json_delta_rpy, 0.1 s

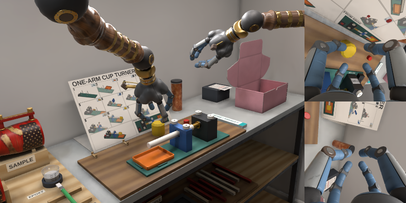R 681 -240 291, 79 21 -57, 59 -51 63, 34, tips 0 -27 179, 26 0 178, 0 27 179, -26 0 178. L 678 15 108, 24 -39 -89, 93 -17 32, 69, tips 0 44 179, 45 0 179, 0 -45 179, -44 0 179. Base. Camera -144 686 515, 74 -59 -32, -63 -77 -5

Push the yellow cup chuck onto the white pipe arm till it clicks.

{"left": {"position": {"x": -0.1, "y": -0.3, "z": -5.9}, "grip": 0.35}}
